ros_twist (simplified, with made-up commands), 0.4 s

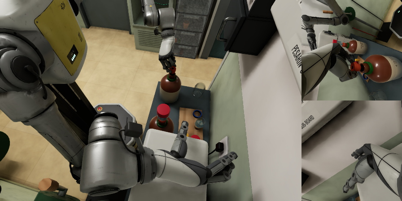R 555 -375 1128, 63 68 -37, 73 -69 -3, 104, tips 9 -10 133, 25 112 135, 7 113 135, -11 113 131. L 530 63 925, 48 -25 -84, 47 89 0, 16, tips 15 -28 134, 19 -72 136, 7 -49 68, -11 -47 60. Base. Camera 429 -481 1474, -2 53 -85, 100 0 -2

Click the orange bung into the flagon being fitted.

right_twist: {linear: {x: 0.000, y: 0.000, z: 0.000}, angular: {x: 0.00, y: 0.00, z: 0.00}}
right_gripper: {position: 0.104}
right_thumb: {thumb_x: 0.000, thumb_y: 0.000, thumb_z: 0.000}
right_index: {index_x: 0.000, index_y: 0.000, index_z: 0.000}
right_middle: {middle_x: 0.000, middle_y: 0.000, middle_z: 0.000}
right_ring: {ring_x: 0.000, ring_y: 0.000, ring_z: 0.000}
left_twist: {linear: {x: 0.005, y: 0.003, z: -0.022}, angular: {x: -0.13, y: -0.01, z: 0.00}}
left_gripper: {position: 0.001}
left_thumb: {thumb_x: 0.000, thumb_y: 0.000, thumb_z: 0.000}
left_index: {index_x: 0.000, index_y: 0.000, index_z: 0.000}
left_middle: {middle_x: 0.000, middle_y: 0.000, middle_z: 0.000}
left_ring: {ring_x: 0.000, ring_y: 0.000, ring_z: 0.000}
cmd_vel: {linear: {x: 0.000, y: 0.000}, angular: {z: 0.000}}
